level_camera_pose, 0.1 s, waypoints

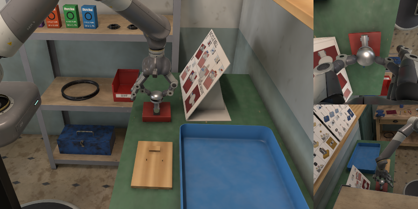R -1 594 1025, 0 100 0, -99 0 12, 46, tips 0 -36 160, 30 95 176, 0 34 162, -30 106 172. Camera 1517, 0 53 85, 100 0 0
R500648506500600500401500512046t500500500i500500500m500500500r500500500

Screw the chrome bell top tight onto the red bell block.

R500650506500600500401500512031t500505498m500492498r500502499
